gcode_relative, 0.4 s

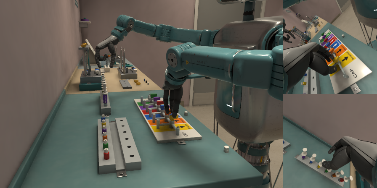R 632 -195 194, -2 24 -97, 100 10 0, 21, tips 15 22 124, 15 72 125, 6 44 74. L 398 130 79, 0 0 -100, -11 99 0, 27, tips 15 -26 124, 24 -68 126, 7 -68 125. Base. Camera 573 833 335, -10 -96 -26, -99 10 0

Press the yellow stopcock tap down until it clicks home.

T1 G91 G1 X0.0 Y0.0 Z0.0 A0.0 B0.0 C0.0 S21.4
T2 G91 G1 X0.3 Y4.8 Z-14.2 A0.0 B0.0 C0.0 S27.4
